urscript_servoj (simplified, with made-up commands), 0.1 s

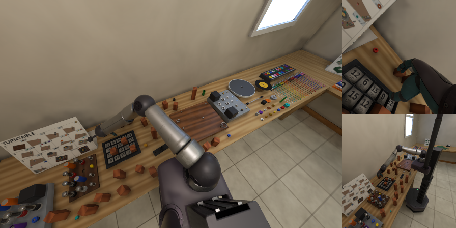R joints -31 79 43 66 76 -52 -94, 514 483 117, 6 -17 -98, 93 37 0, 68, tips 15 5 124, 24 88 125, 7 88 125, -10 41 66, -21 39 59. Torso joints 850. Base. Camera 13 140 925, 56 -13 -82, -23 -97 0
servoj([-0.5404, 1.3868, 0.7520, 1.1541, 1.3306, -0.9145, -1.6475])
rq_move(76)
set_thumb([0.015, 0.005, 0.124])
set_index([0.024, 0.088, 0.125])
set_middle([0.007, 0.088, 0.125])
set_ring([-0.010, 0.041, 0.066])
set_little([-0.021, 0.039, 0.059])
set_torso([0.850])
set_base([0.000, 0.000, 0.0000])

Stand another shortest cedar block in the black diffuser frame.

servoj([-0.5397, 1.4829, 0.7355, 0.9183, 1.3820, -0.8663, -1.9309])
rq_move(74)
set_ring([-0.010, 0.041, 0.065])
